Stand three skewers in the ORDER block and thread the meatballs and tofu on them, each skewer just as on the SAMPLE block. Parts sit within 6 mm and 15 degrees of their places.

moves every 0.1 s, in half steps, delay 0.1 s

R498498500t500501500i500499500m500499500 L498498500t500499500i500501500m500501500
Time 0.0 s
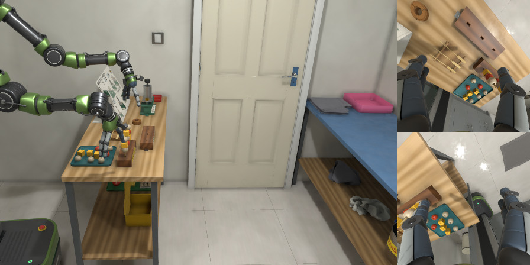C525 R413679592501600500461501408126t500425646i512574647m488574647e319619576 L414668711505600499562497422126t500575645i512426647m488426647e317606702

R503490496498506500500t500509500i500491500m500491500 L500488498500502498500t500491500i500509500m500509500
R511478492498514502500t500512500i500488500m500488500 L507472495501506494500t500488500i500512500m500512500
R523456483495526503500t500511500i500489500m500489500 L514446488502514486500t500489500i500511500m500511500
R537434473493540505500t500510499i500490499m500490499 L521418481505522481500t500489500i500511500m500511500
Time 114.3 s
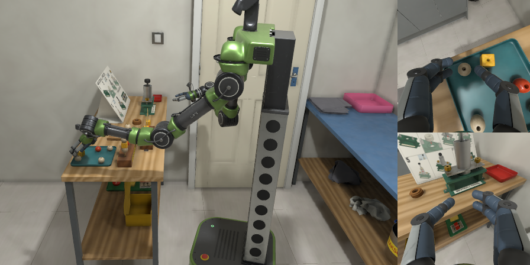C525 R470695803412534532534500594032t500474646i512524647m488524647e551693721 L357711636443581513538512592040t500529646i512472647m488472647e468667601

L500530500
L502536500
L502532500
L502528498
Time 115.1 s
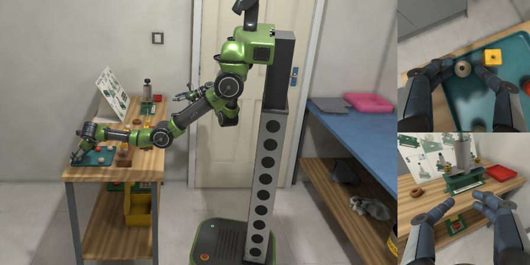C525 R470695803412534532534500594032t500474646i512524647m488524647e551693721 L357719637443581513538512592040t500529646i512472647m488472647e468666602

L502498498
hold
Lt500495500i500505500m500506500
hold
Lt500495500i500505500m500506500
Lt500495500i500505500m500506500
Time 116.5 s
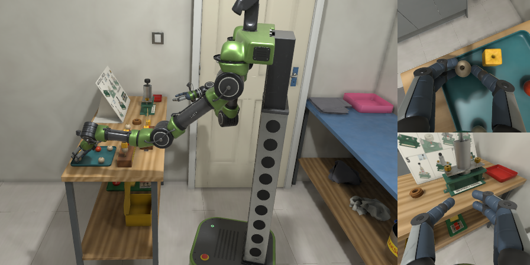C525 R470695803412534532534500594032t500474646i512524647m488524647e551693721 L357719637443581513538512592023t500521645i512481647m488481647e468666602

L502480498
L504462501
L514438514500496500500
L530424531500494500500
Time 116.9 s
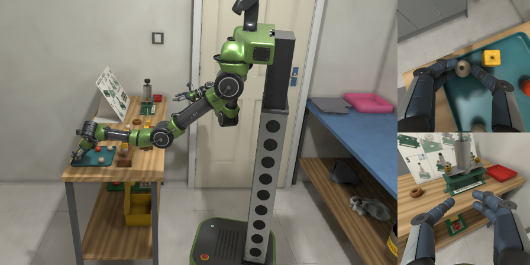C525 R470695803412534532534500594032t500474646i512524647m488524647e551693721 L357716637443581513538512592022t500520645i512481647m488481647e469667602

L552424557500488500500
L571432576500484500500
L583442590500482500500
L586446595500482500500
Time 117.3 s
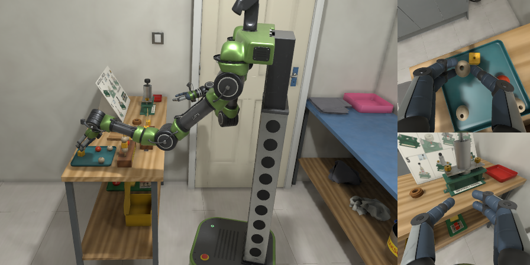C525 R470695803412534532534500594032t500474646i512524647m488524647e551693721 L365704646442581509532512594022t500520645i512481646m488481647e476673607

L588446597500482500500
L586446597500482500500
L588448597500482500500
L586448597502482500500
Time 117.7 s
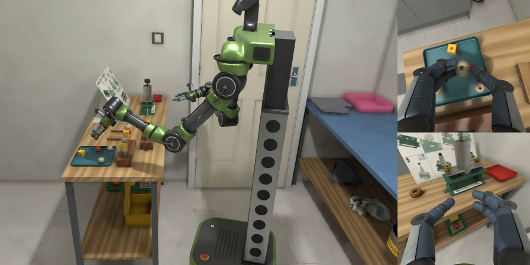C525 R470695803412534532534500594032t500474646i512524647m488524647e551693721 L380696662442581503522512597022t500520645i512481646m488481647e485678614

L588448595502482500500
L586446595500482500500
L588446597500482500500
L586446597500480500500
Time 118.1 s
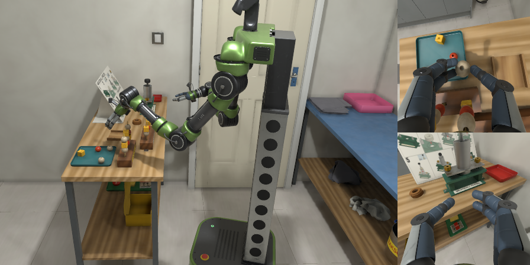C525 R470695803412534532534500594032t500474646i512524647m488524647e551693721 L394687678442581497512512599022t500520645i512481646m488481647e490678622

L588446597500480500500
L586448595500482500500
L581450588500484500500
L573456578502484500500
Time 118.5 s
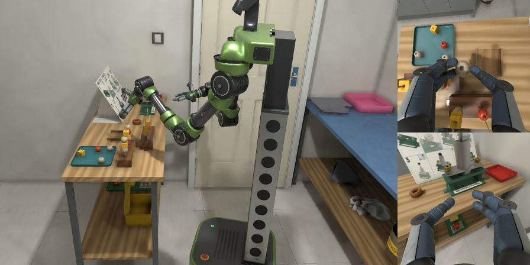C525 R470696803412534532534500594032t500474646i512524647m488524647e551693721 L408679694443581490501512599022t500520645i512481646m488481647e494676633

L557464562502488500500
L542474543500492500500
L525484524
L513492510500498500500
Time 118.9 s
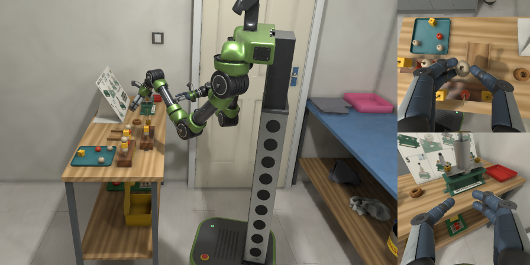C525 R470696803412534532534500594032t500474646i512524647m488524647e551693721 L417673704443581487494512599022t500520645i512481646m488481647e496673639

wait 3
L502498498
hold
Lt500498499i500503499
hold
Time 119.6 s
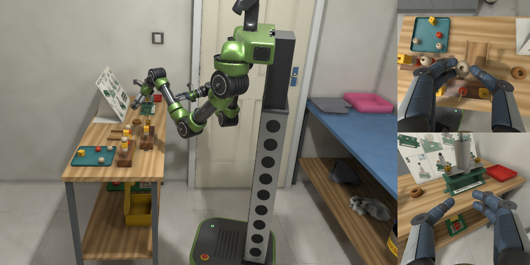C525 R470696803412534532534500594032t500474646i512524647m488524647e551693721 L418673705443581486494512599022t500520645i512481646m488481647e497673640

hold
L521498497
L541498496
L567498496
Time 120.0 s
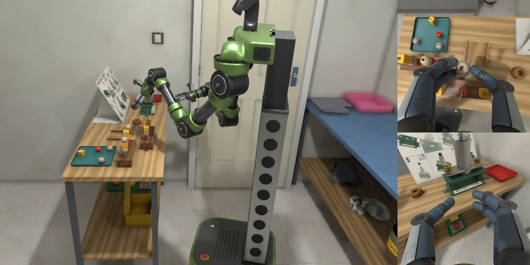C525 R470695803412534532534500594032t500474646i512524647m488524647e551693721 L418673705443581486494512599021t500520645i512482646m488481647e497673640

L582500497
L582504497
L573512497
L549520496
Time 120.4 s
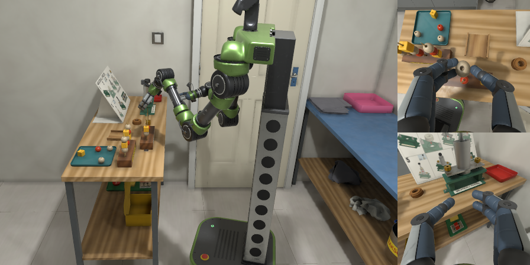C525 R470695803412534532534500594032t500474646i512524647m488524647e551693721 L430673705443581487494512599021t500520645i512482646m488481647e503677638

L527526496
L511530498
L502534498
L500544498
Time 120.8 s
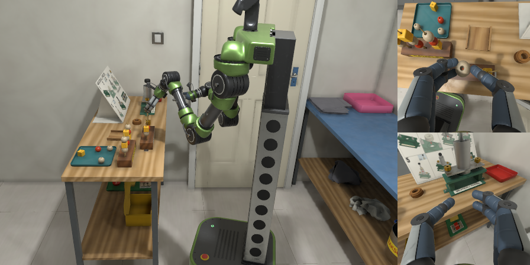C525 R470695803412534532534500594032t500474646i512524647m488524647e551693721 L436677705443581487494512599021t500520645i512482646m488481647e507680636

L501556496
L501568496
L501574496
L501570496
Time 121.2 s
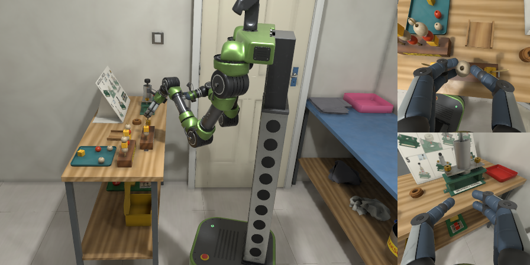C525 R470695803412534532534500594032t500474646i512524647m488524647e551693721 L436687705444581486494512599021t500520645i512482646m488481647e510683632

L500556498
L500536498
hold
hold
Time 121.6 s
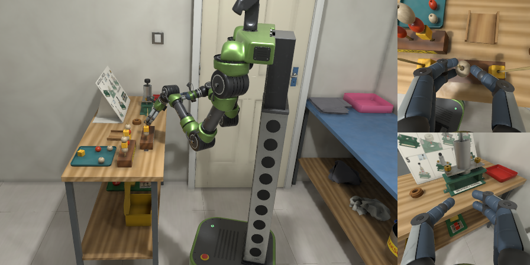C525 R470695803412534532534500594032t500474646i512524647m488524647e551693721 L436696705443581486494512599021t500520645i512482646m488481647e512685629

hold
hold
Lt500499500i500501500m500502500
Lm500501500
Lt500501500i500499500m500499500
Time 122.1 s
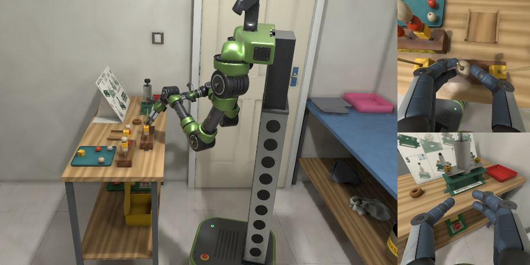C525 R470695803412534532534500594032t500474646i512524647m488524647e551693721 L436697705443581486494512599022t500520645i512482646m488481647e512685629

Lt500502500i500498500m500498500
Lt500504500i500496500m500496500
Lt500505500i500495500m500495500
Lt500506500i500493500m500492500
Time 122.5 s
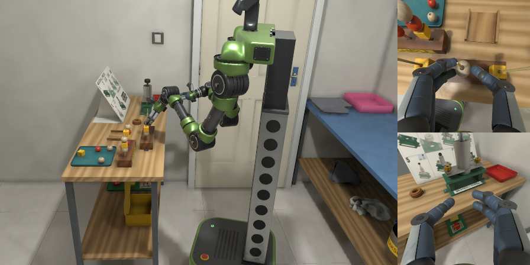C525 R470695803412534532534500594032t500474646i512524647m488524647e551693721 L436697705443581486494512599026t500522645i512480646m488479647e512685629

Li500494500
Lt500503500
Lm500499499
hold
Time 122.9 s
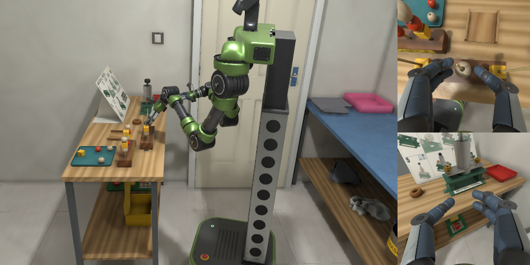C525 R470695803412534532534500594032t500474646i512524647m488524647e551693721 L436697705443581486494512599039t500528645i512473646m488472647e512685629

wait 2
L503480496
L501456496
L495424493500502500500
L484404487500506500500
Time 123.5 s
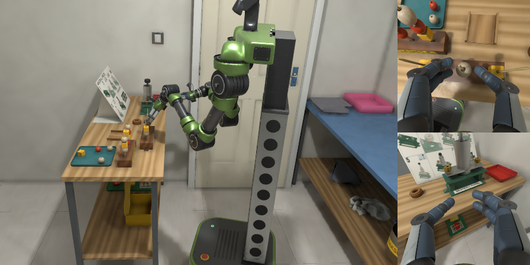C525 R470695803412534532534500594032t500474646i512524647m488524647e551693721 L436693704443581487494512599039t500529645i512472646m488472646e511685630

L459402467502516500500
L431416447502526498500
L404444426502536498500
L390470416502542498500
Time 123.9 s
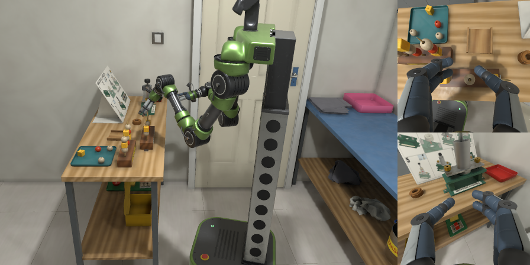C525 R470695803412534532534500594032t500474646i512524647m488524647e551693721 L426677698443582494506511599039t500529645i512472646m488472646e502681631

L384494413502544498500
L382510413505546497500
L384528415505544497500
L388544416503542496500
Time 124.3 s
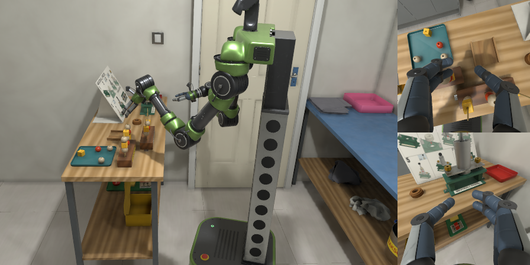C525 R470695803412534532534500594032t500474646i512524647m488524647e551693721 L406678685445583510531510594039t500529645i512472646m488472646e491679622

L397566421502540498500
L404580426502538498500
L413596434502534498500
L419602439502532498500
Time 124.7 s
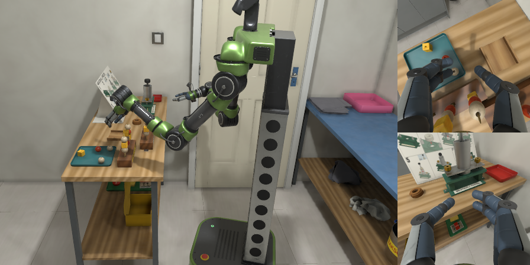C525 R470695803412534532534500594032t500474646i512524647m488524647e551693721 L389691673449583522551508585039t500529645i512472646m488472646e482676615

L428602444502528498500
L435594449502526498500
L450574460500520500500
L464552470500514500500
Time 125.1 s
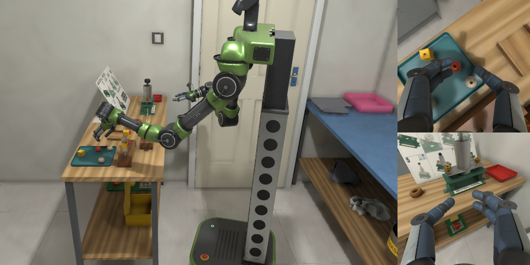C525 R470695803412534532534500594032t500474646i512524647m488524647e551693721 L378707665454584531564507577039t500529645i512472646m488472646e474671610

L481530481
hold
hold
hold
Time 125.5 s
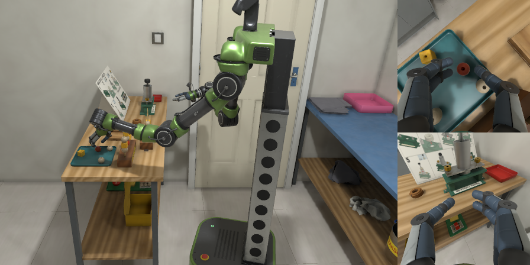C525 R470695803412534532534500594032t500474646i512524647m488524647e551693721 L375711663455584532566507575039t500529645i512472646m488472646e472669609

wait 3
L502508500500502500500
L502520500
L502530500
L502534498
